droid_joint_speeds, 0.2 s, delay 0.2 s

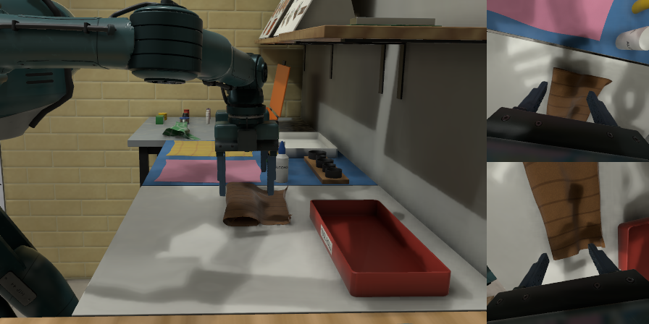R joints 90 15 -99 86 -90 81 -17, 471 -14 62, 2 0 -100, 100 -2 2, 76. L joints 89 40 -97 99 86 -82 -32, 474 168 62, 3 0 -100, 100 -3 3, 76. Torso joints 321. Base. Camera 413 -948 315, 5 98 -21, 100 -5 1

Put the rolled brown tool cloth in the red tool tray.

[0.00, 0.00, 0.00, 0.00, 0.00, 0.00, 0.00, 0.31, 0.00, 0.00, 0.00, 0.00, 0.00, 0.00, 0.00, 0.31, 0.000, 0.000, 0.000, 0.00]
